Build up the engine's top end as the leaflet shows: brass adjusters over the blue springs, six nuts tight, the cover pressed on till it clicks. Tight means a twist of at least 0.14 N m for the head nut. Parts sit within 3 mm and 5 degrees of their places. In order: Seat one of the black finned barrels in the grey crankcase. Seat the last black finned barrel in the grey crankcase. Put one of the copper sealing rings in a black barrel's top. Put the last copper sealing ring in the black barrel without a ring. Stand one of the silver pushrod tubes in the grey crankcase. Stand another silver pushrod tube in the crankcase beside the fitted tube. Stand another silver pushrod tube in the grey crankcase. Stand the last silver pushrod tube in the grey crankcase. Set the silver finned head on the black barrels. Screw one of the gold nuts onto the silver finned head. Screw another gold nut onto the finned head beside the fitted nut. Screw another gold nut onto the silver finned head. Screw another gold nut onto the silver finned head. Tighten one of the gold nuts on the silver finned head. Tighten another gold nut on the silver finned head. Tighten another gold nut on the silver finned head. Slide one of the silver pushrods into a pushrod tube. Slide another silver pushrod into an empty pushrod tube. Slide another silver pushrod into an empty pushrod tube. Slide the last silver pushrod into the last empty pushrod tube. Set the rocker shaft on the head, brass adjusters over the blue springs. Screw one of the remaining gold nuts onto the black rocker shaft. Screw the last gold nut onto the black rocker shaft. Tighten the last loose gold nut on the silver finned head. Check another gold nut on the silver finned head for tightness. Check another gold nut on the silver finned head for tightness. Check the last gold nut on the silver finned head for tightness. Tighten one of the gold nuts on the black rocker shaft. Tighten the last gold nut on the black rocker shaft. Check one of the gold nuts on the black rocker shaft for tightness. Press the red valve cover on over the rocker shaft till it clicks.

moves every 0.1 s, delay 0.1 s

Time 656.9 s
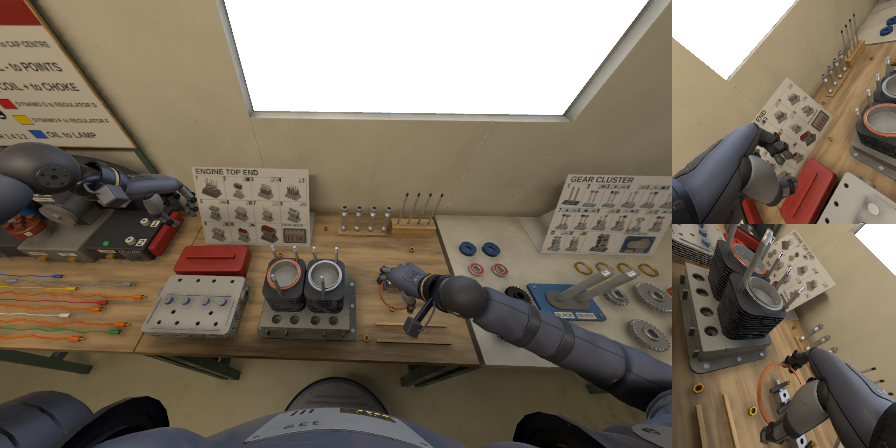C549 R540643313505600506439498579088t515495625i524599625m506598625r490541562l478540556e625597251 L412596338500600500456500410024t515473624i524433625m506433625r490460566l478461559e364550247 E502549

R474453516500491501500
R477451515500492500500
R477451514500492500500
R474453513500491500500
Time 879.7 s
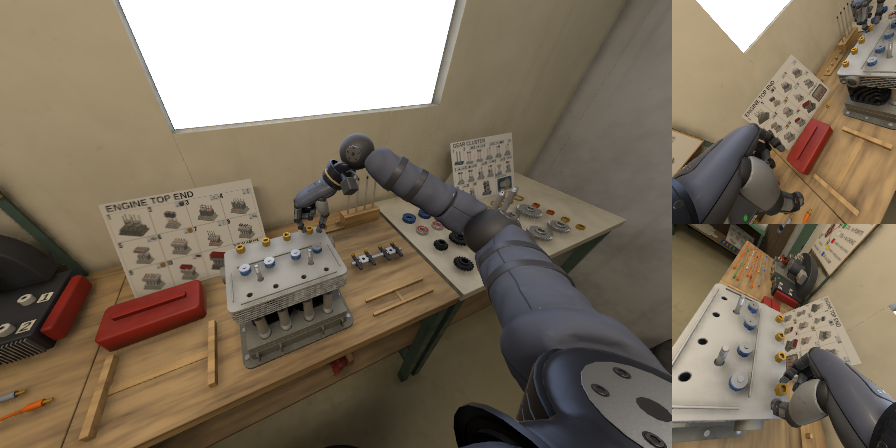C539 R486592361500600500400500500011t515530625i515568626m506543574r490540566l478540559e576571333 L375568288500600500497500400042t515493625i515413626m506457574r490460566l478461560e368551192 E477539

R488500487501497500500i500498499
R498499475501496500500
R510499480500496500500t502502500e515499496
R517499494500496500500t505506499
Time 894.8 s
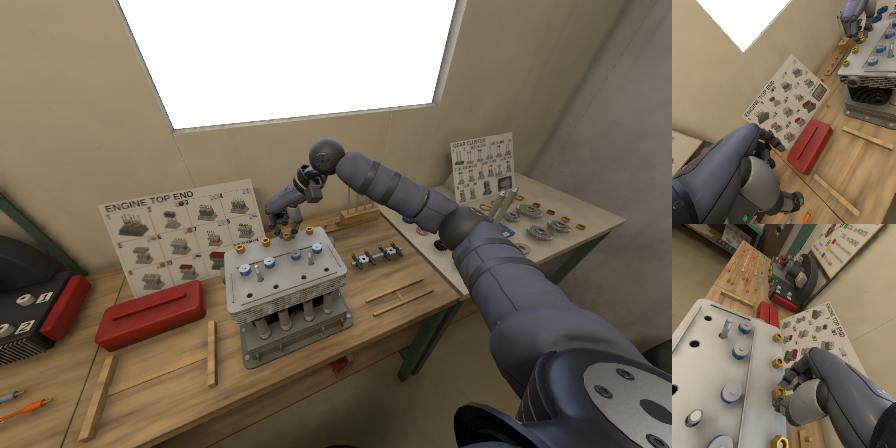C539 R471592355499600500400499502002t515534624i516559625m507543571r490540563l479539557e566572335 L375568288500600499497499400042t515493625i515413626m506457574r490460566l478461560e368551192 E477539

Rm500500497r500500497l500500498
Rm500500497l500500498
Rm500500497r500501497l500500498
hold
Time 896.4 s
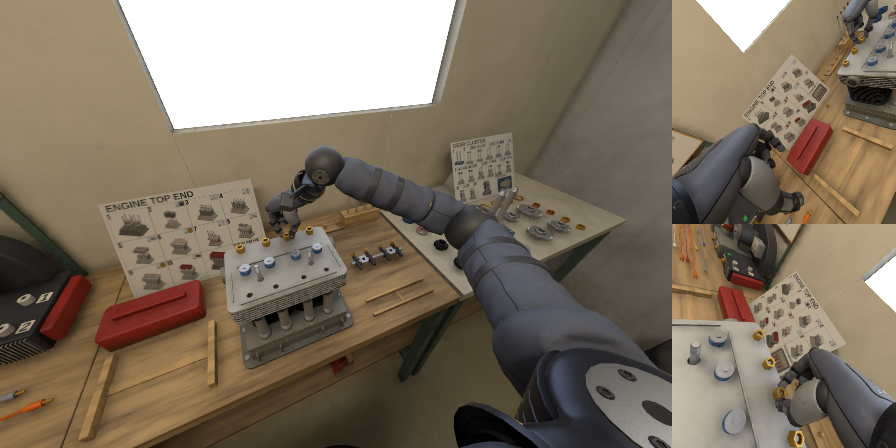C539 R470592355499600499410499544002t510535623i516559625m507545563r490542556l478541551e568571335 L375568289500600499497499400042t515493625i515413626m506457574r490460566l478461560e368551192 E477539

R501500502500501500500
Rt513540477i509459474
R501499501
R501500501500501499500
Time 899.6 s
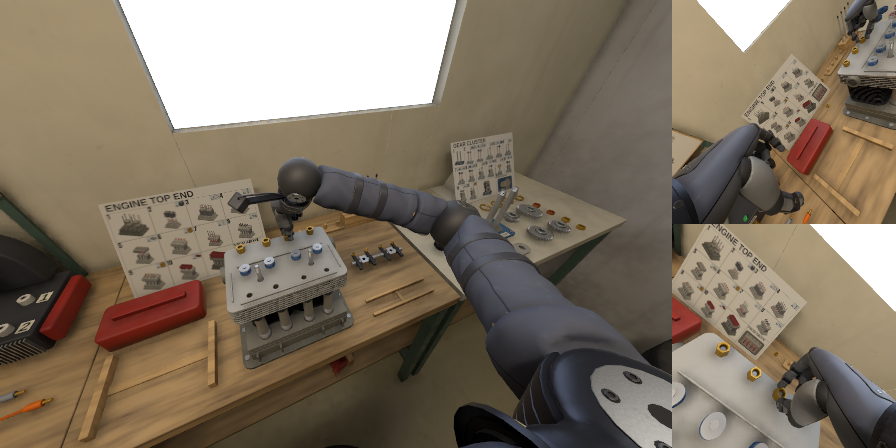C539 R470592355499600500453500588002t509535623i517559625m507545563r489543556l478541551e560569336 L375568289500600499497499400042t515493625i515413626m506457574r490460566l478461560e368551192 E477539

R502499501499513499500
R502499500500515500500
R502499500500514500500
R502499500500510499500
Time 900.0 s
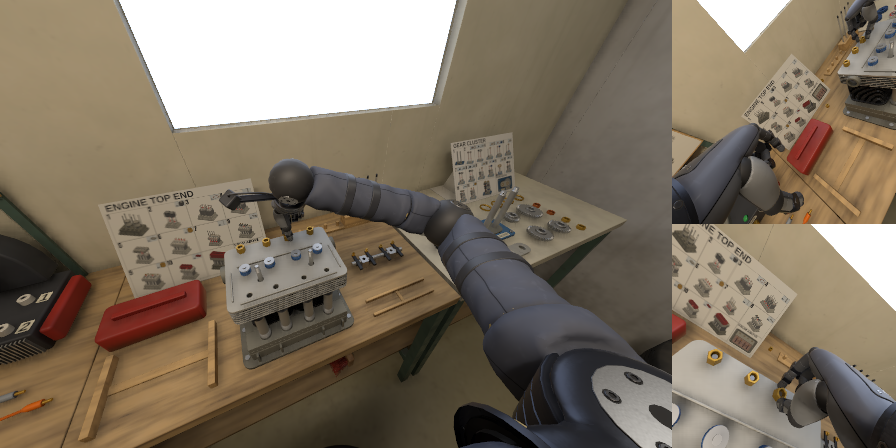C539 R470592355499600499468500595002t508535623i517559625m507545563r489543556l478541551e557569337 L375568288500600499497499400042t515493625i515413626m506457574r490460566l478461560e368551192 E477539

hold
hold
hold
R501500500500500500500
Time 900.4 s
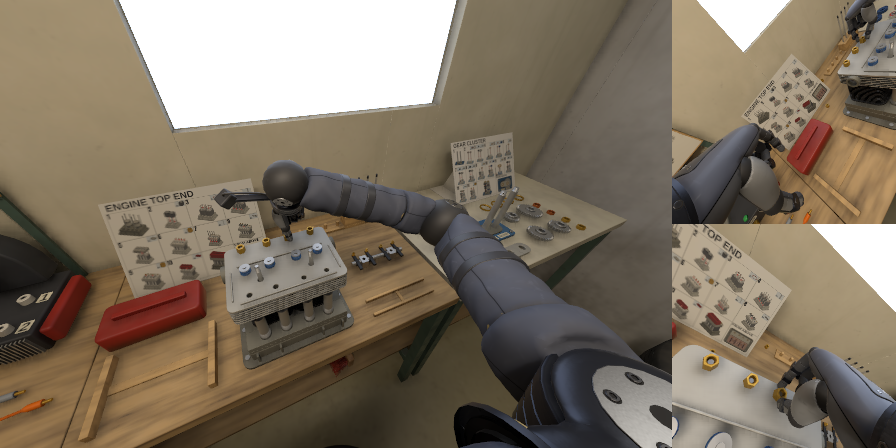C539 R470592355499600500473500596002t508535623i517558625m507545563r489543556l478541551e555569337 L375568288500600499497499400042t515493625i515413626m506457574r490460566l478461560e368551192 E477539

hold
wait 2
R500500500500500500500
hold
hold
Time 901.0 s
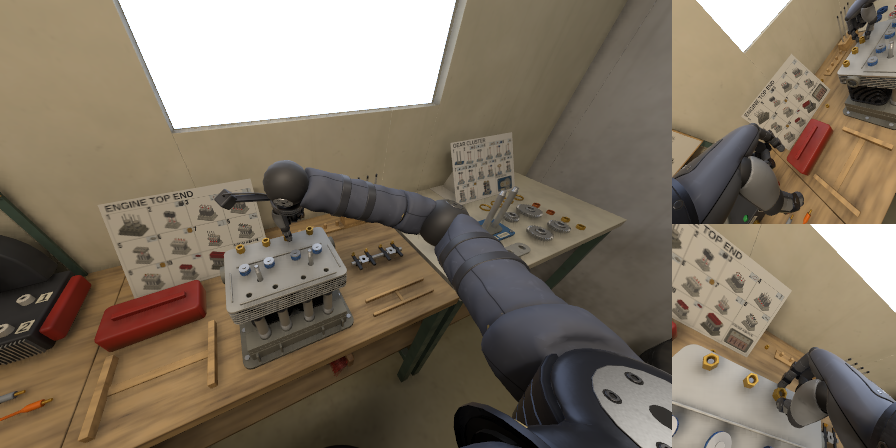C539 R470592355499600500473500596002t509535623i517558625m507545563r489543556l478541551e555569337 L375568289500600499497499400042t515493625i515413626m506457574r490460566l478461560e368551192 E477539

hold
Rt517537480i507465480
Rt509516495i502484494
Rt500499500i500501500
Rt501498500i500502500
Rt501498500i500503500
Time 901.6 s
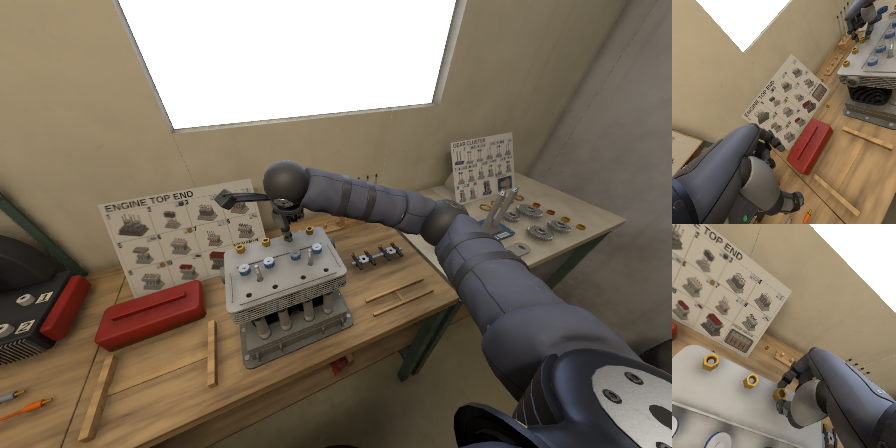C539 R470592355499600500473500596005t507532623i517560625m507545563r489543556l478541551e555569337 L375568289500600499497499400042t515493625i515413626m506457574r490460566l478461560e368551192 E477539

Rt501497500i499504500
Rt504492500i499508500m500499504r500499504l500500502
Rt505493501i499508500m500498507l500499503
Rt505496501i499503500m500499507r500498507l501497504
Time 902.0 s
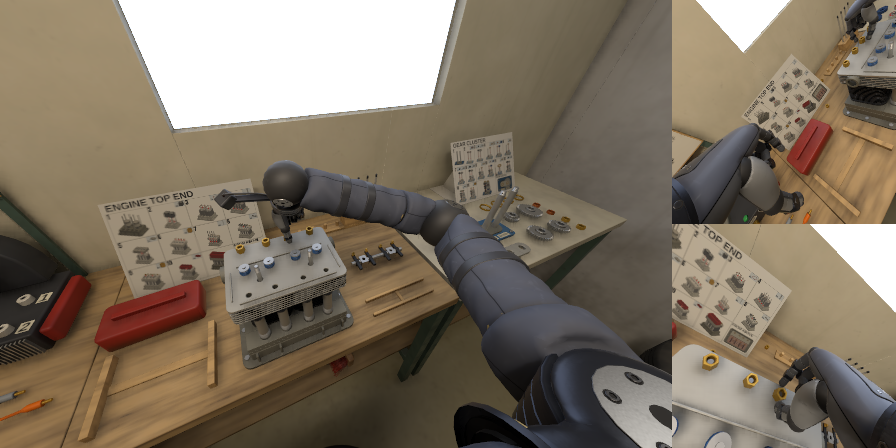C539 R470592355499600500473500596014t510527623i516567625m507544565r490542558l478541552e555569337 L375568288500600499497499400042t515493625i515413626m506457574r490460566l478461560e368551192 E477539

Rt503500501m499500506l501498505
Rm499501504r500501503l500500503
Rt501501500m500500502r500500502l500501503
Rm500500502r500500502l501500502
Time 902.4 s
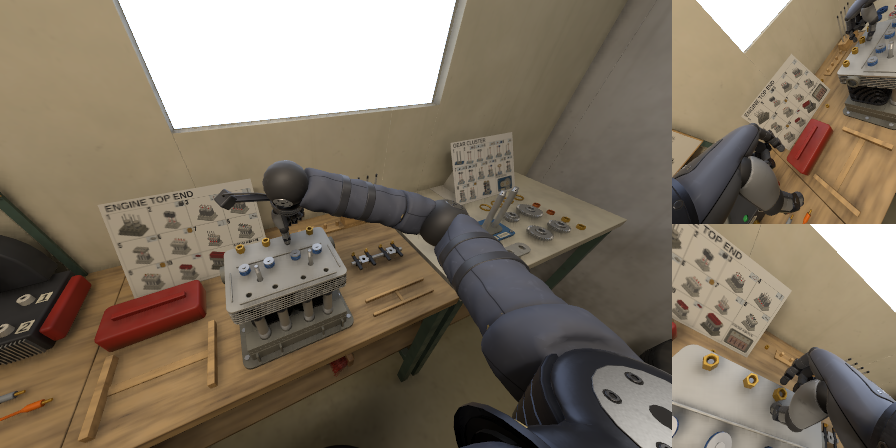C539 R470592355499600500473500596016t514525624i515569625m506543573r490541564l478540558e555569337 L375568288500600499497499400042t515493625i515413626m506457574r490460566l478461560e368551192 E477539

hold
Rr500499501
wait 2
R501500500499480499500
R502500500499459499500
R503499500500450500500
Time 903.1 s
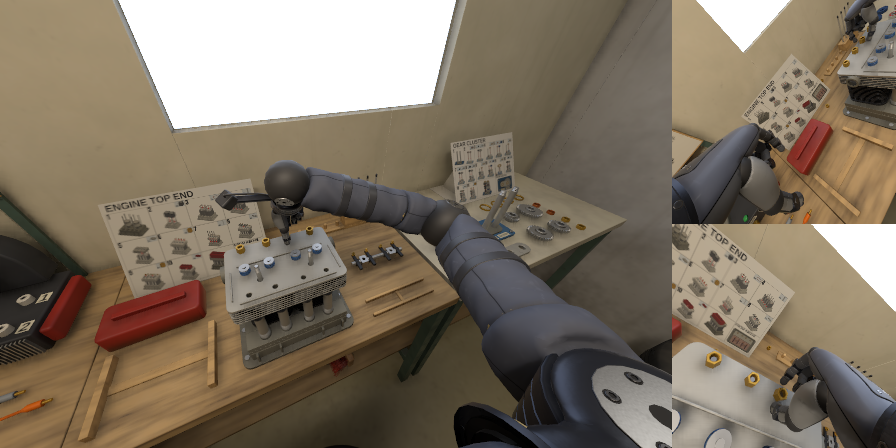C539 R470593355500600499462501593015t515525624i515568625m506543574r490540566l479539559e557569337 L375568289500600499497499400042t515493625i515413626m506457574r490460566l478461560e368551192 E477539

R502499500501448501500
R500499501501448501500
R499500501500449501500
R499499501500449501500
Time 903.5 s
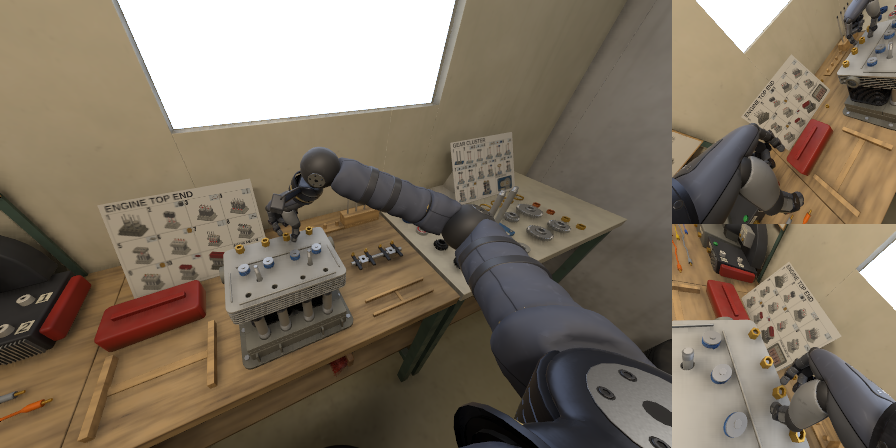C539 R470592355501600500409501542015t515525624i515568625m506543574r490540566l479539559e566571335 L375568289500600499497499400042t515493625i515413626m506457574r490460566l478461560e367551192 E477539

R500499500500452501500
R500499500500469501500
hold
hold
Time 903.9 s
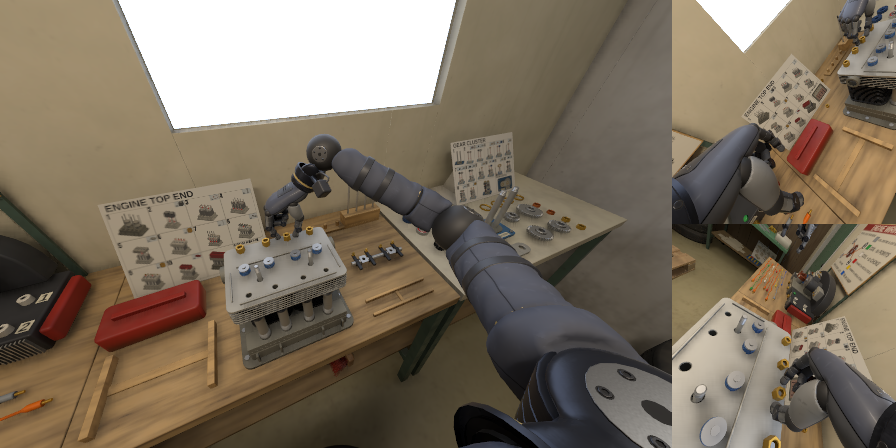C539 R470592355500600500402500479015t515525624i515568625m506543574r490540566l479539559e562572336 L375568288500600499497499400042t515493625i515413626m506457574r490460566l478461560e368551192 E477539

hold
hold
hold
R501501500
hold
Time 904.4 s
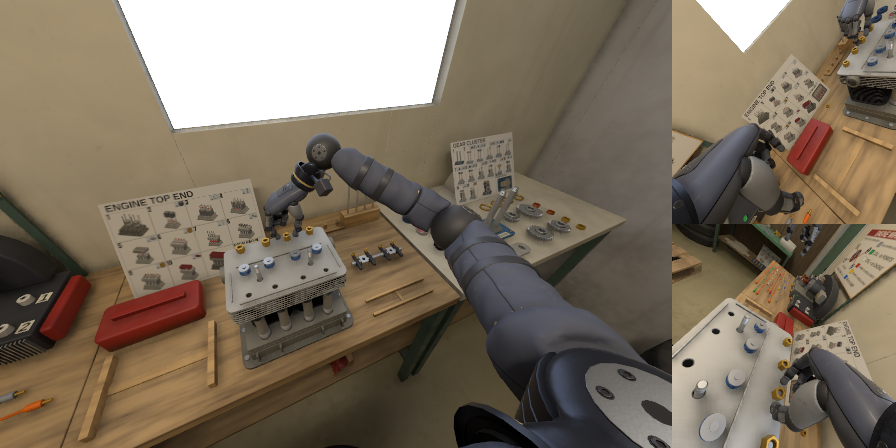C539 R470592355500600500402500478015t515525624i515568625m506543574r490540566l479539559e561572336 L375568288500600499497499400042t515493625i515413626m506457574r490460566l478461560e368551192 E477539

hold
hold
R500500501500499500500
R499499501500498500500t500504500i500496500
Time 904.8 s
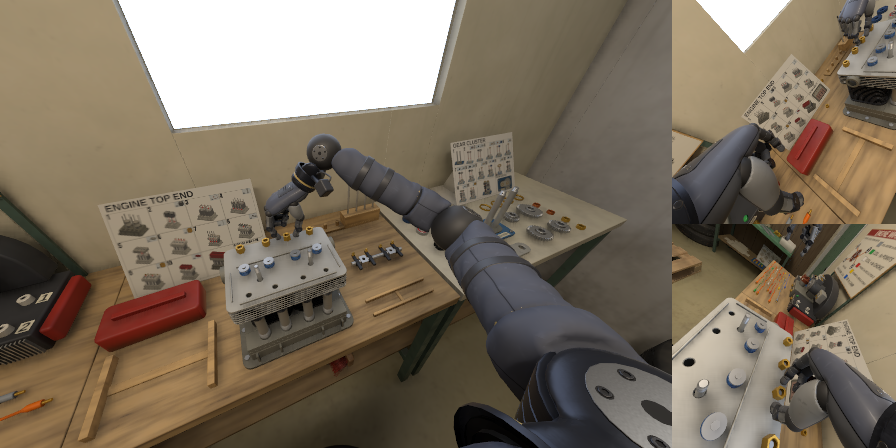C539 R471592355500600500402500478015t515525624i515568625m506543574r490540566l479539559e562572336 L375568289500600499497499400042t515493625i515413626m506457574r490460566l478461560e368551192 E477539

R499499500i500495500
Rt500504500i500495500
Rt500504500i500495500
Ri500495500
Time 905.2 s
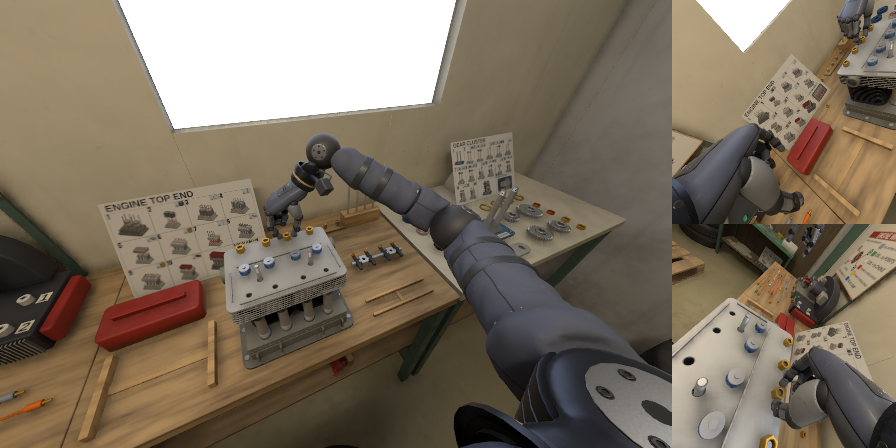C539 R470592356500600500403500476008t515530624i515563625m506543574r490540566l479539559e561572336 L375568289500600499497499400042t515493625i515413626m506457574r490460566l478461560e368551192 E477539

Rt500504500i500495500
Rt500504500i500499500
Rt502515495i503484494m500500499r500500499l500500499
Rt504530486i506468484m500500497r500500497l500500498
Rt506541476i509459473l501500497
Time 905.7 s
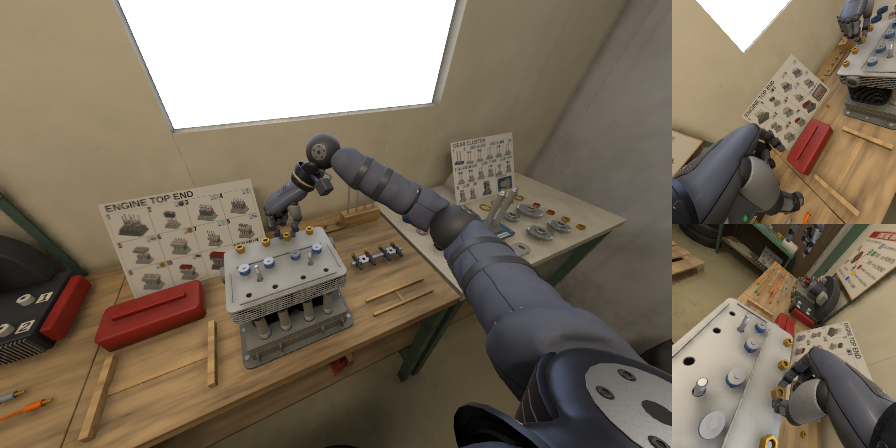C539 R470592356500600500403500477003t515533624i516560626m506543574r490540565l479539559e561572336 L375568289500600499497499400042t515493625i515413626m506457574r490460566l478461560e368551192 E477539

Rt506540477i509459474m500500497r500500497
Rt506540477m500500497r500500497l501501498
Rm500500497l500500498
Rm500500497r500500497l500500498
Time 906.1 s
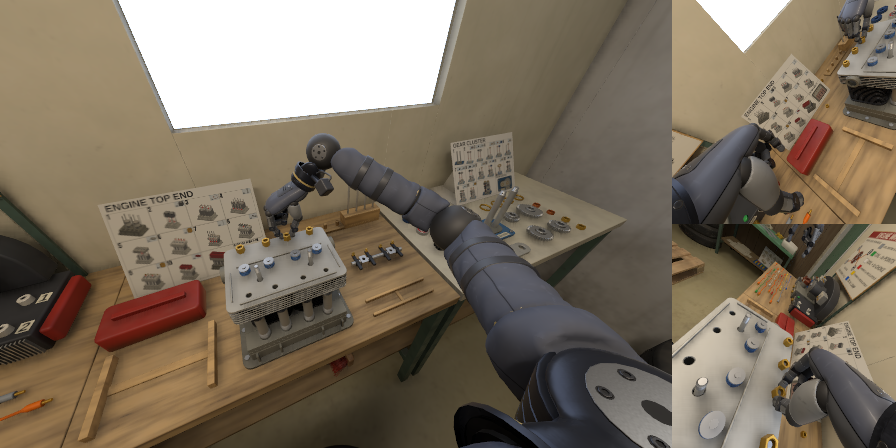C539 R470592356500600500403500477002t515535623i516559625m506543570r490540561l479540555e561572336 L375568288500600499497499400042t515493625i515413626m506457574r490460566l478461560e368551192 E477539

hold
Rm500500497r500501497l500501498
hold
Rm500500497r500501498l500501498
hold
R500499499
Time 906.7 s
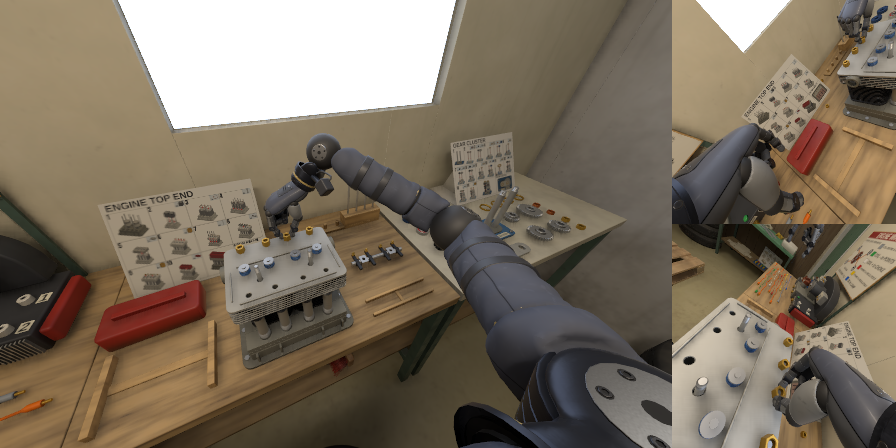C539 R470592356500600500403500476002t515535623i516560625m506544565r490541557l478541552e561572336 L375568288500600499497499400042t515493625i515413626m506457574r490460566l478461560e368551192 E477539

Rm500501498r500501499l500501499
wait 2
R500498499500506500500r500502499
R500498499500512500500
R500499499500515500500
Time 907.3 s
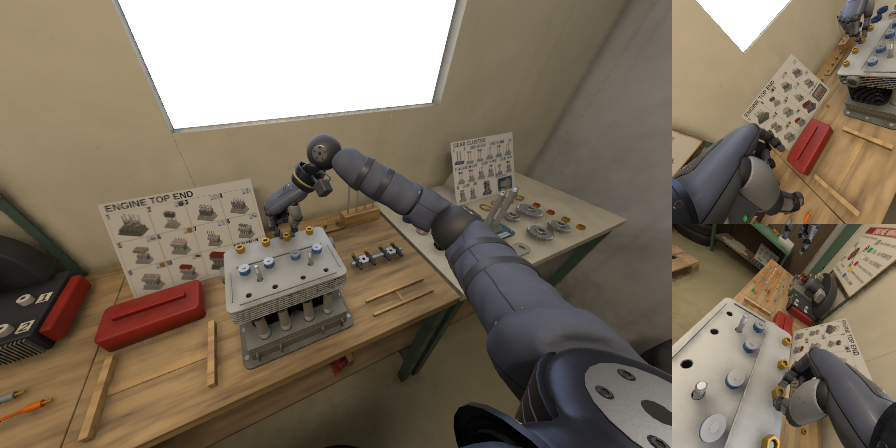C539 R471592355500600500402500482002t514535623i516559625m507545562r490543556l478542551e562572335 L375568288500600499497499400042t515493625i515413626m506457574r490460566l478461560e368551192 E477539

R500499500500516500500
R499498500500516500500e507494500
R500498501500515500500
R500498501500515500500t512540477
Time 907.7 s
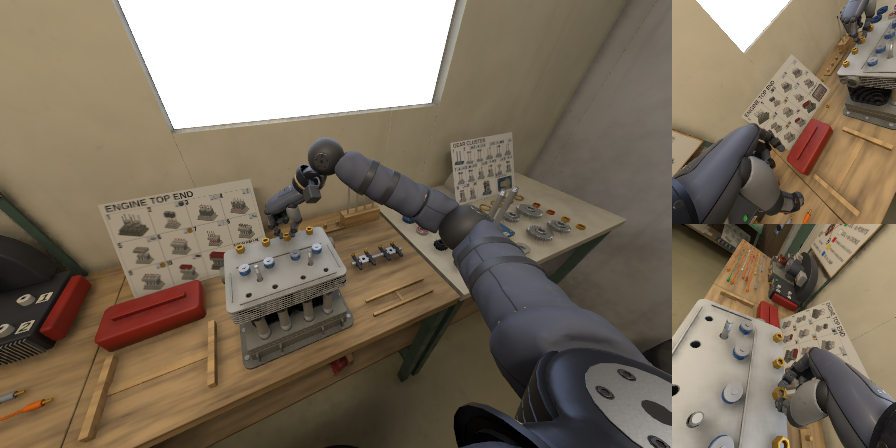C539 R470592355500600500400500505002t510535623i516559625m507545562r490543555l478542551e565571335 L375568289500600499497499400042t515493625i515413626m506457574r490460566l478461560e368551192 E477539

R500498501501514500500
R500498501501509500500
Rt516540478
hold
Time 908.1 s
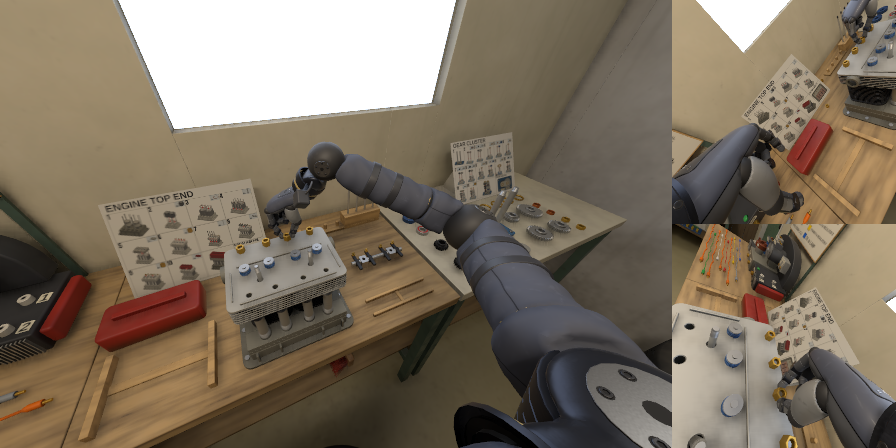C539 R470592355500600500402500521001t508535623i517559625m507545562r490543555l478542551e567571335 L375568289500600499497499400042t515493625i515413626m506457574r490460566l478461560e368551192 E477539

hold
Rt509522492i503478491
Rt499500500i500500501
Rt500499500i499502500
Rt500498499i499503499
Rt500497499i499503499
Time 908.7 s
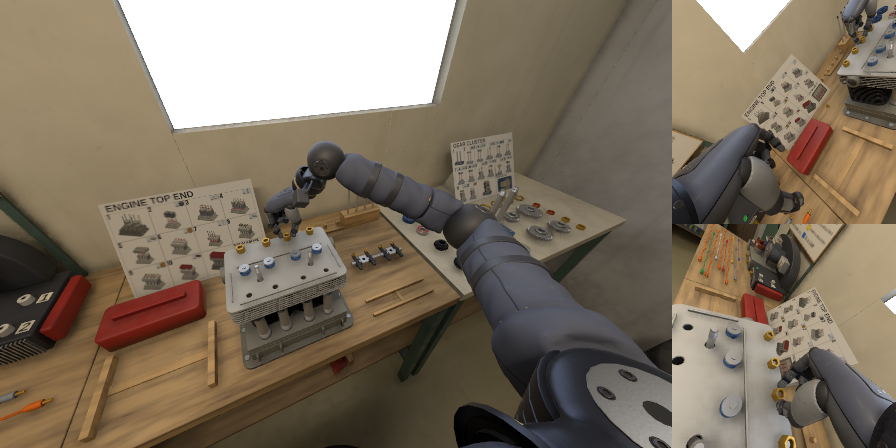C539 R470592355500600500402500521005t507533623i517561626m507545562r490543555l478542551e567570335 L375568289500600499497499400042t515493625i515413626m506457574r490460566l478461560e368551192 E477539

Rt502492500i499507500m500499503r500499502l500499501
Rt505493501i499508500m500499507r500496504l501498505
Rt505496501i499504500m500498507r500499505l500499504
Rt504499501m500500506r500499503l501498504
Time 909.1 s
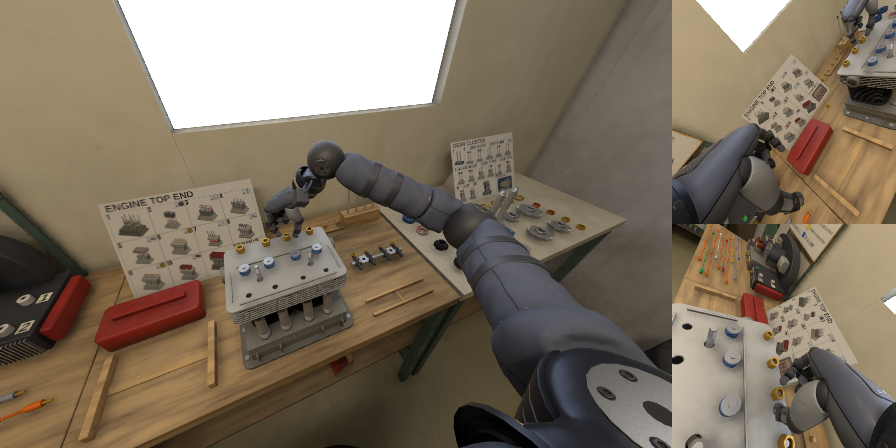C539 R470592355500600500402500521016t511525623i516569625m507543567r490541559l478540554e567570335 L375568288500600499497499400042t515493625i515413626m506457574r490460566l478461560e368551192 E477539

Rt503500501m500500505r499501504l501499504
Rm500500502l501499504
Rm500500502r500501503l500500503
R500500500r500500502
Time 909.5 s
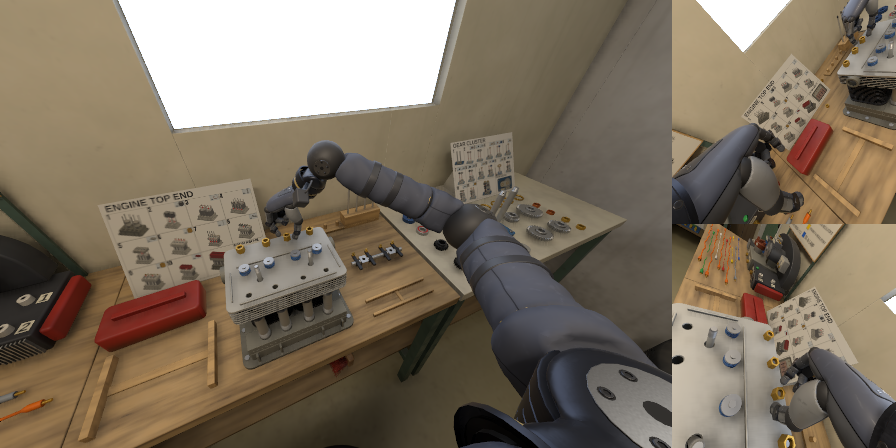C539 R470592355500600500402500521016t515525624i515569625m507543573r490542564l479539559e567570335 L375568288500600499497499400042t515493625i515413626m506457574r490460566l478461560e368551192 E477539

hold
Rr500499501
R500495500
R500487499500499500500r500499501
R497484498500494500500
R493489497500488500500
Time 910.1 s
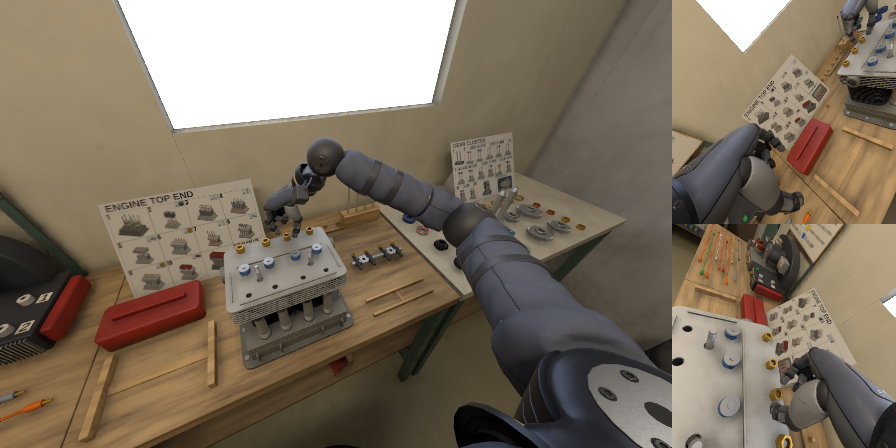C539 R470590355500600500402500521016t515525624i515569625m507543574r490540565l478539560e567569335 L375568288500600499497499400042t515493625i515413626m506457574r490460566l478461560e368551192 E477539

R490495496500484500500
R489499496500483500500
R490500496500483500500
R490499496500483500500
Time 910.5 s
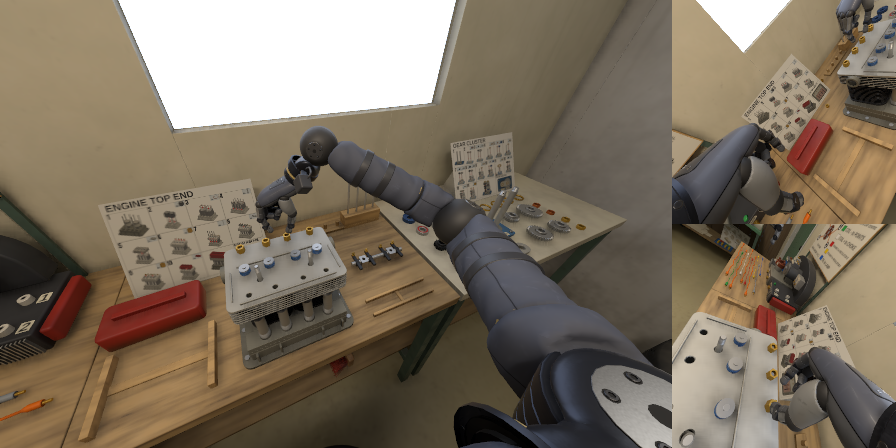C539 R467587354500600500400500499016t515525624i515569625m507543574r490540566l478539560e561568336 L375568288500600499497499400042t515493625i515413626m506457574r490460566l478461560e368551192 E477539

R490499495500482500500
R490500495499482500500
R490502496499483500500
R490505496500483500500
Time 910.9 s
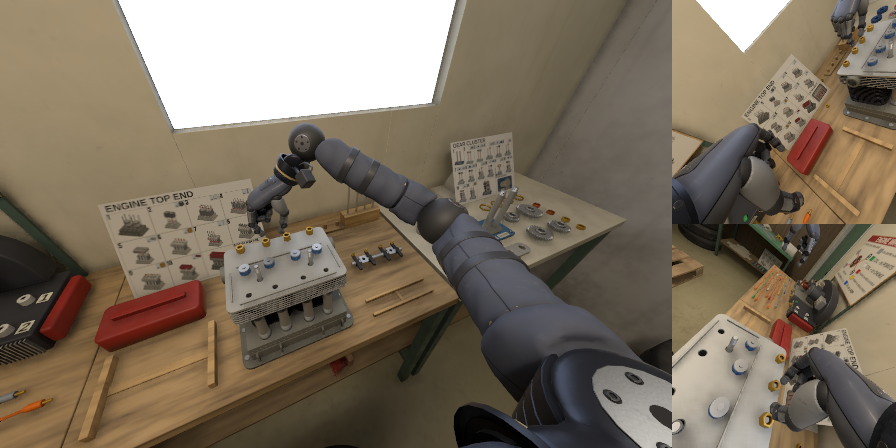C539 R462587352500600500404500473016t515525624i515569625m507543574r490540566l478539560e553568337 L375568289500600499497499400042t515493625i515413626m506457574r490460566l478461560e368551192 E477539

R492509496500486500500
R495515497500492500500
R498515499
hold
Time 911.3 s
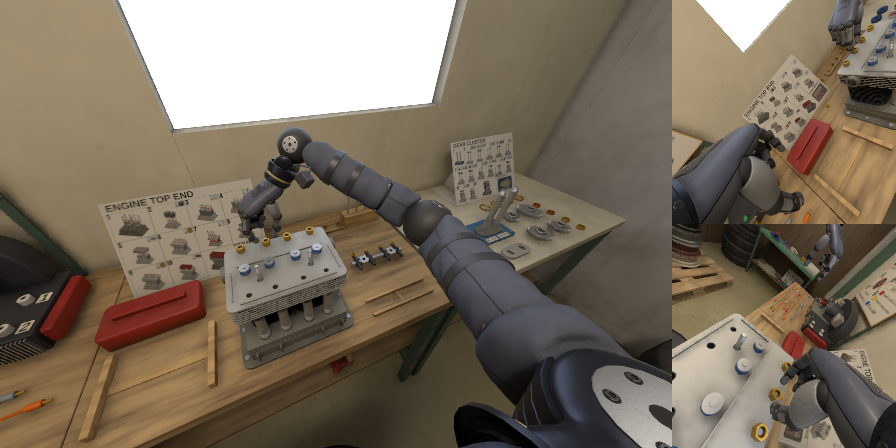C539 R459590350500600500411500455016t515525624i515569625m507543574r490540566l478539560e547570337 L375568289500600499497499400042t515493625i515413626m506457574r490460566l478461560e368551192 E477539

hold
hold
hold
hold
R501500500500514500500t500503500i500498500
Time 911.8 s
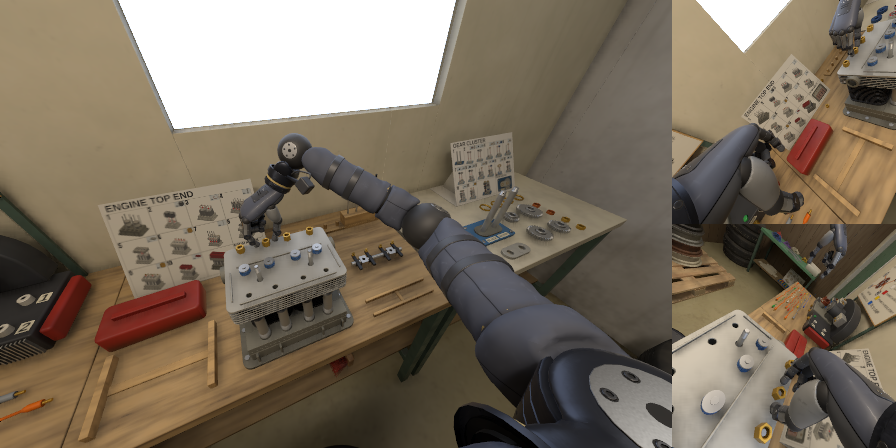C539 R459592350500600500411500454016t515525624i515569625m507543574r490540566l478539560e547571336 L375568289500600499497499400042t515493625i515413626m506457574r490460566l478461560e368551192 E477539

R501500500500529500500t501508499i501494499m500501499r500500499l501501499e522499501
R501500499500534500500t500503500i500498500m500501501r501500500l501500500
R500499499500532500500t500497500i499501500r500500501
R499500500500520500500r500500501
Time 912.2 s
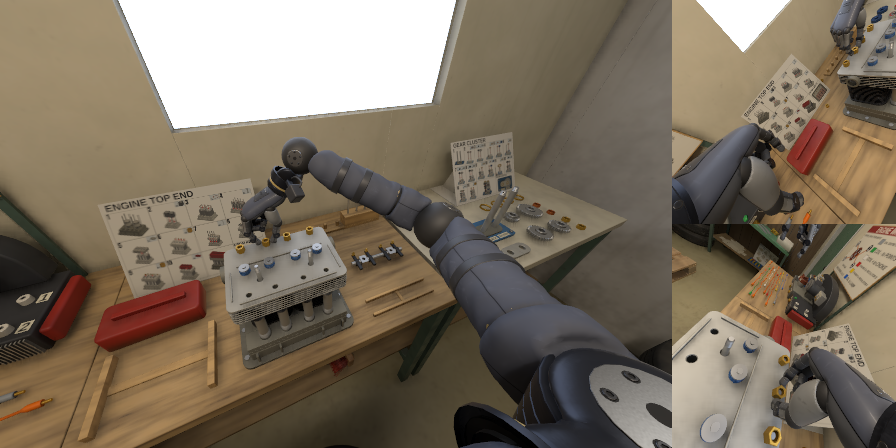C539 R459592350500600500401500486009t515530624i516565625m507544573r490540565l479539559e554570337 L375568288500600499497499400042t515493625i515413626m506457574r490460566l478461560e368551192 E477539

R499500500500508500500t500497500
R500500500
hold
hold
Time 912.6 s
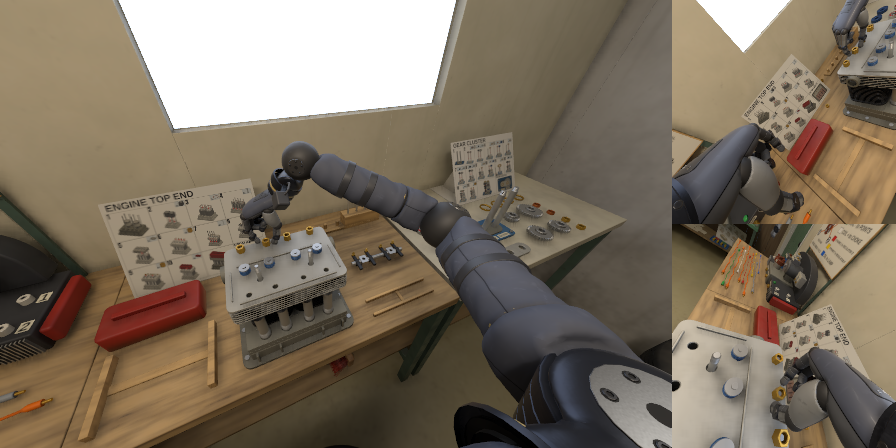C539 R459592350500600500400500505015t515526624i515568625m507544574r490540566l479539560e556570336 L375568289500600499497499400042t515493625i515413626m506457574r490460566l478461560e368551192 E477539

hold
hold
R499500499t500504500i500497500
Rt500505500i500496500
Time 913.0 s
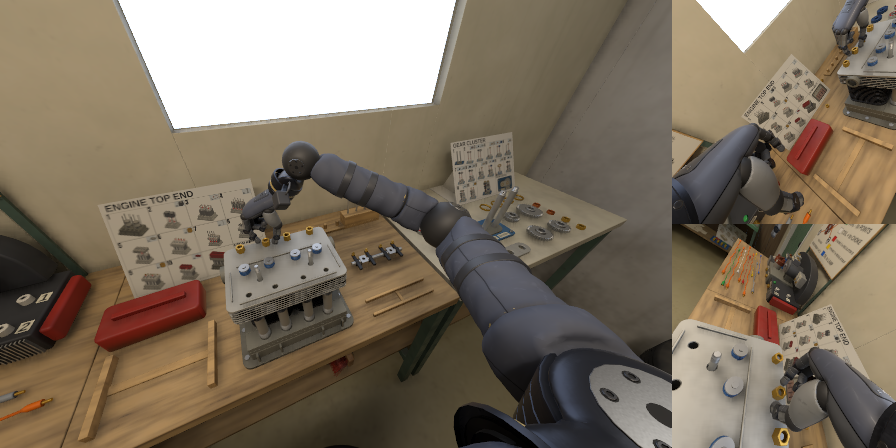C539 R459592350500600500400500505015t515526624i515567625m507544574r490540566l479539560e556570336 L375568289500600499497499400042t515493625i515413626m506457574r490460566l478461560e368551192 E477539

Rt500505500
Rt500504500i501496500
Rt500504500i501496500
Rt500501500i500496500
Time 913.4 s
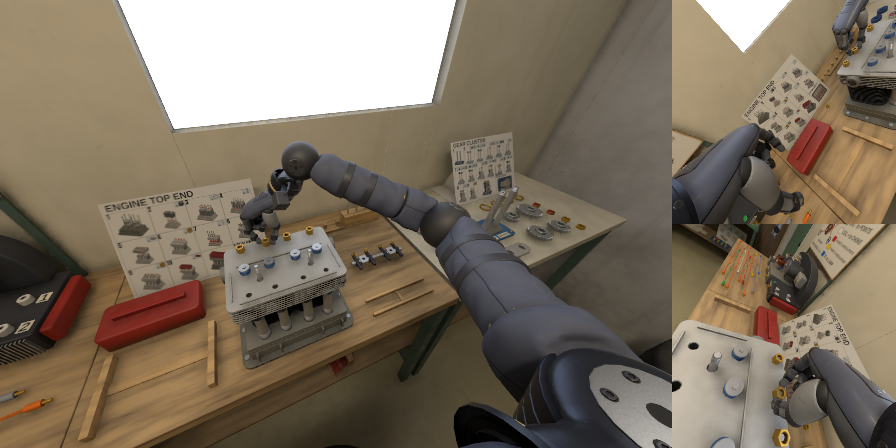C539 R459592350500600500400500505007t515531624i516563625m507544574r490540566l479539560e556570337 L375568289500600499497499400042t515493625i515413626m506457574r490460566l478461560e368551192 E477539

Rt500499500i500498500
Rt501516495i502485495m500500498r500500498l500500499
Rt504533486i506471486m500500497r500500497l500500498
Rt506543476i509462476m500500497r500500497l501500497
Rm500500497r500500497
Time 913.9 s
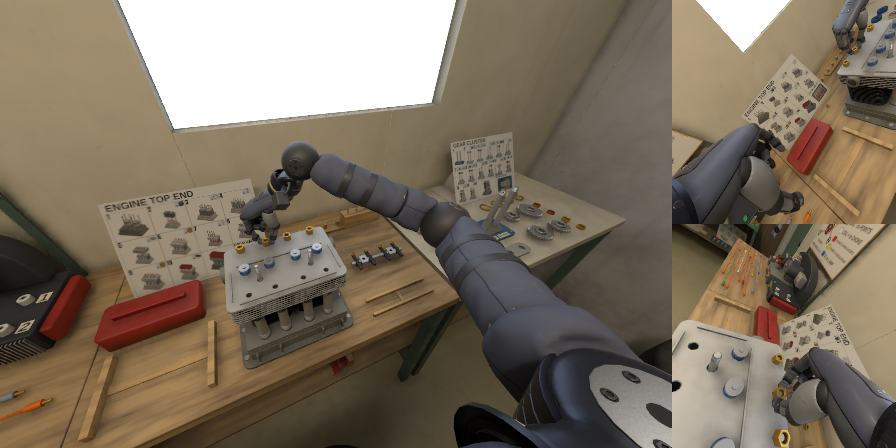C539 R459592350500600500400500505003t515534624i516559625m507544572r490540564l479539558e556570336 L375568288500600499497499400042t515493625i515413626m506457574r490460566l478461560e368551192 E477539

Rt506542476i508462476m500500497r500500497l501500497
Rm500500497r500500497
Rm500500497r500500497l500500498
Ri508461476m500500497r500500497l500500498
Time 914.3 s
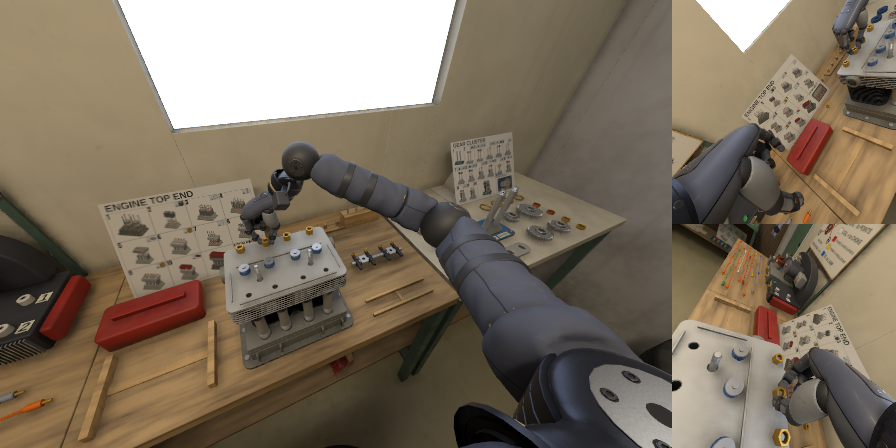C539 R459592350500600500400500505002t515535624i516559625m507544568r490540560l480539555e556570336 L375568288500600499497499400042t515493625i515413626m506457574r490460566l478461560e368551192 E477539

hold
Rm500500497r500501498l500501498
hold
R500499500501506500500
R500499500501512500500m500501498r499501499l500501499
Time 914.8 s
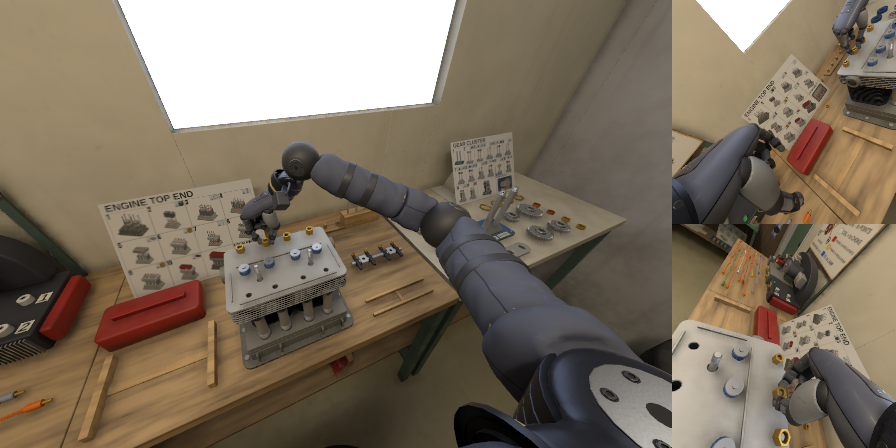C539 R459592350500600500400500505002t515535624i516559625m507544564r491540557l479540552e556570336 L375568288500600499497499400042t515493625i515413626m506457574r490460566l478461560e368551192 E477539

R500499500500515500500
R500499500500515500500
R500499501500515500500r500502499l500501499
R500499501500515500500
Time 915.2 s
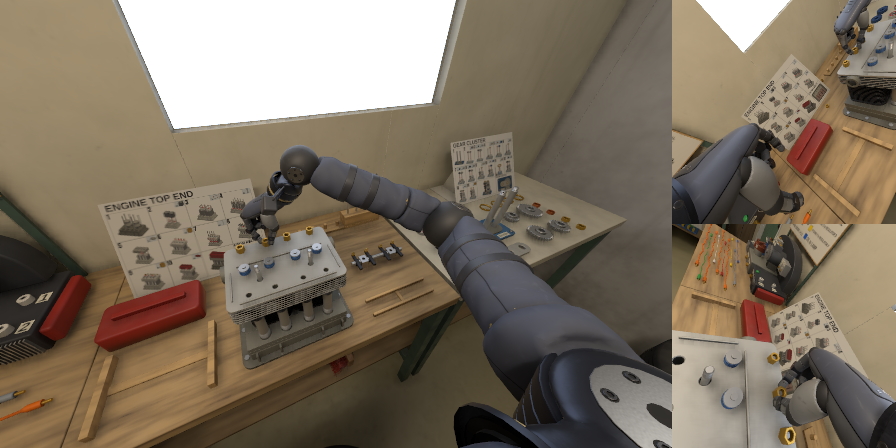C539 R459592350500600500403500525003t514535624i516559625m507545563r490541557l478541551e557570336 L375568288500600499497499400042t515493625i515413626m506457574r490460566l478461560e368551192 E477539

R500499501500515500500
R500499501500514500500
R500499500500509500500
hold
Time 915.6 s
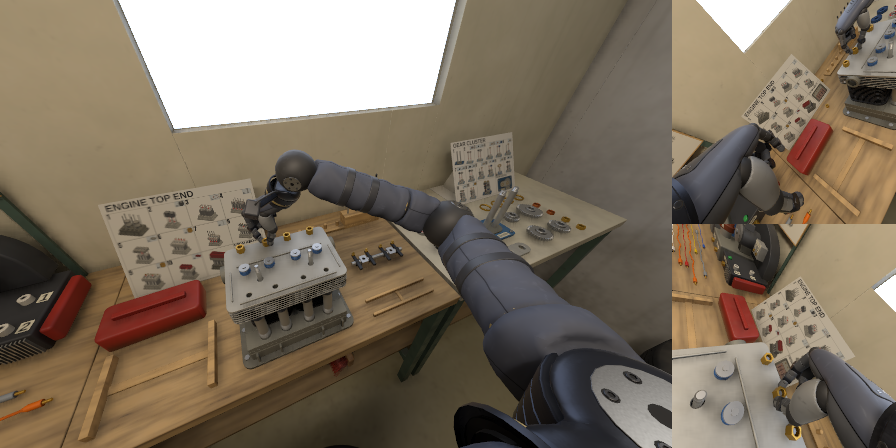C539 R459592350500600500411500545003t513535624i516559625m507545563r490543556l478542550e557569337 L375568289500600499497499400042t515493625i515413626m506457574r490460566l478461560e368551192 E477539

R500499501t509541476
hold
R500499501500501499500
R500499501500507499500
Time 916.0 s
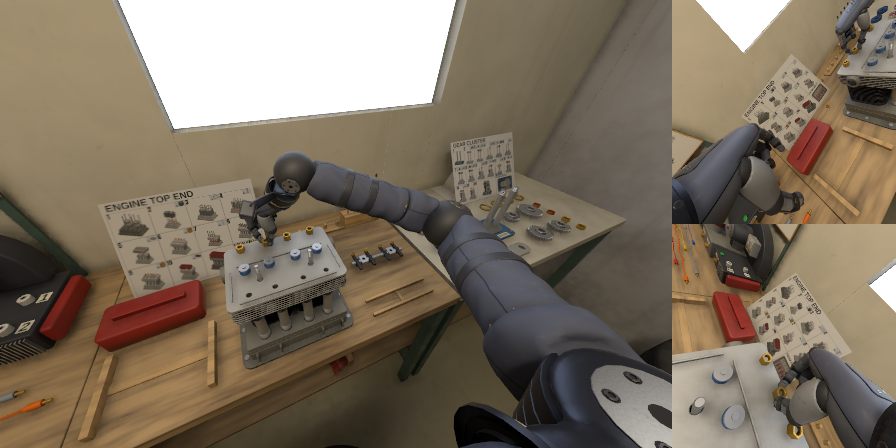C539 R459592350500600500412500548002t513535624i516559625m507545563r490543556l478542550e557569337 L375568289500600499497499400042t515493625i515413626m506457574r490460566l478461560e368551192 E477539

R500499501500512500500
R500499501500515500500t510541476
R500499501500516500500e494495501
R500499501500516499500
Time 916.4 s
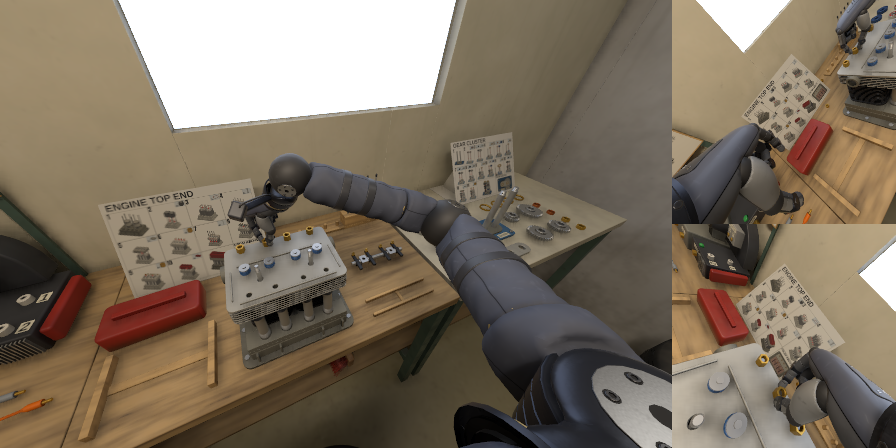C539 R459592350500600499420500561002t513535624i517559625m507545563r490543556l478542550e555569337 L375568289500600499497499400042t515493625i515413626m506457574r490460566l478461560e368551192 E477539

R500499501501515499500
R500499501501510500500
hold
Rt513542476i508462476
